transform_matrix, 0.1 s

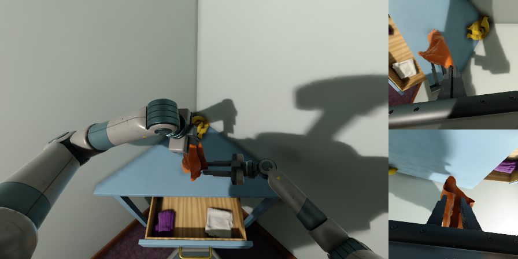R 507 -58 896, 18 93 -31, -98 19 0, 34. L 512 -4 1095, 38 -30 -88, 90 -10 42, 2. Base. Head 0 49. Camera 133 -1 1596, 66 0 -75, 0 -100 0
right matrix: -0.061 -0.982 0.181 0.507 -0.304 0.191 0.933 -0.058 -0.951 0.002 -0.310 0.896; gripper: 0.034
left matrix: 0.213 0.901 0.378 0.512 0.950 -0.100 -0.297 -0.004 -0.230 0.422 -0.877 1.095; gripper: 0.002
base: 0.000 0.000 0.000
head: 0.000 0.848

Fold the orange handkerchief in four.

right matrix: -0.062 -0.982 0.181 0.507 -0.305 0.191 0.933 -0.056 -0.950 0.003 -0.311 0.895
left matrix: 0.212 0.901 0.378 0.512 0.950 -0.099 -0.297 -0.004 -0.230 0.422 -0.877 1.095; gripper: 0.000
